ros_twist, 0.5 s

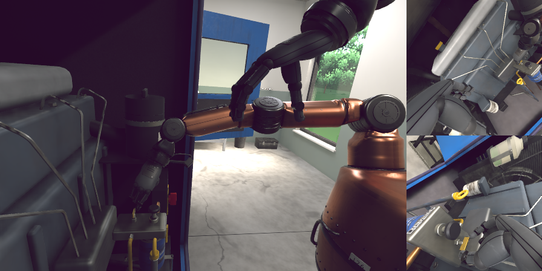R 719 -135 1009, 30 -18 -94, 31 95 -9, 17, tips 12 19 104, 13 60 105, 6 36 62, -9 34 56. L 507 103 1318, 0 0 -100, -100 0 0, 81, tips 13 10 103, 18 -89 104, 3 -89 105, -11 -90 102. Camera 646 392 1371, -15 -94 -29, -99 14 8

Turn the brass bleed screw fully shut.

right_twist: {linear: {x: 0.031, y: 0.000, z: -0.038}, angular: {x: -0.02, y: -0.18, z: -0.09}}
right_gripper: {position: 0.017}
right_thumb: {thumb_x: 0.000, thumb_y: 0.000, thumb_z: 0.000}
right_index: {index_x: 0.000, index_y: 0.000, index_z: 0.000}
right_middle: {middle_x: 0.000, middle_y: 0.000, middle_z: 0.000}
right_ring: {ring_x: 0.000, ring_y: 0.000, ring_z: 0.000}
left_twist: {linear: {x: -0.001, y: 0.001, z: 0.000}, angular: {x: 0.00, y: 0.00, z: 0.00}}
left_gripper: {position: 0.081}
left_thumb: {thumb_x: 0.000, thumb_y: 0.000, thumb_z: 0.000}
left_index: {index_x: 0.000, index_y: 0.000, index_z: 0.000}
left_middle: {middle_x: 0.000, middle_y: 0.000, middle_z: 0.000}
left_ring: {ring_x: 0.000, ring_y: 0.000, ring_z: 0.000}
